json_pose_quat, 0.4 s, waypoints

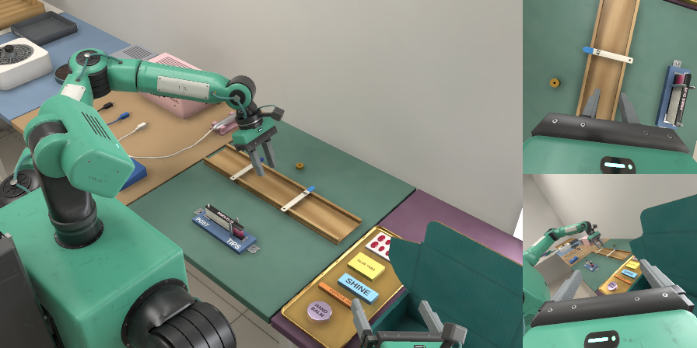R 342 -440 241, 60 79 -14, 76 -61 -22, 110. L 616 111 83, 1 -39 -92, -100 -5 1, 36. Base. Camera -228 -728 1030, 54 55 -63, 70 -72 -3
{"right": {"position": [0.342, -0.440, 0.241], "rotation": [0.354, -0.709, -0.260, -0.551], "gripper": 0.110}, "left": {"position": [0.616, 0.111, 0.083], "rotation": [0.141, 0.711, -0.675, 0.138], "gripper": 0.036}, "base": [0.000, 0.000, 0.000]}

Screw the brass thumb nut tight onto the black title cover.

{"right": {"position": [0.343, -0.440, 0.241], "rotation": [0.354, -0.709, -0.260, -0.552]}, "left": {"position": [0.752, 0.107, 0.047], "rotation": [0.001, 0.741, -0.672, -0.001], "gripper": 0.040}}
